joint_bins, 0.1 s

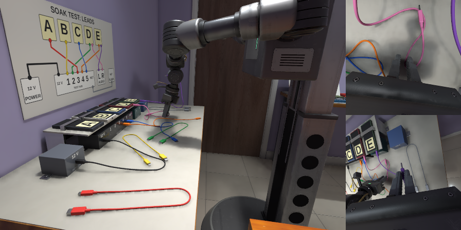R joints 110 63 -109 120 -57 -3 -29, 526 -326 224, 39 29 -87, 0 -95 -31, 8. L joints 83 -15 -110 73 -68 -16 -10, 509 -98 28, 26 -4 -97, -15 -99 0, 16. Torso joints 732. Base. Camera 314 873 321, 15 -95 -29, -99 -16 2

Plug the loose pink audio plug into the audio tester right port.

127 128 128 128 129 127 127 0 132 129 130 135 125 130 134 37 130 128 128 128
